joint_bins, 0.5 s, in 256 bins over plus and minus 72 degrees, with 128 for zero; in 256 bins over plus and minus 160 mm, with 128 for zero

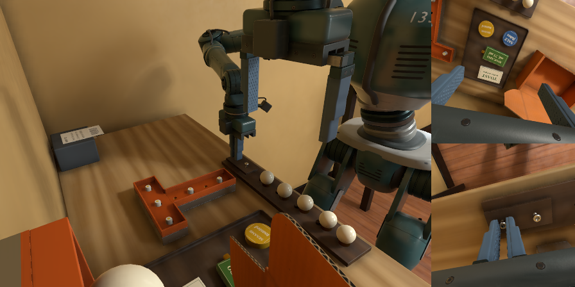R joints 63 69 -83 134 -110 84 -106, 308 -250 35, 1 -1 -100, 15 99 -1, 11. L joints 114 16 -94 71 -69 99 -124, 509 62 307, 0 0 -100, 0 100 0, 110. Torso joints 404. Base. Camera 784 272 452, -54 -70 -48, -78 63 -4

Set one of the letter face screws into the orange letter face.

132 127 131 128 134 132 127 0 128 128 128 128 128 128 128 255 128 128 128 128
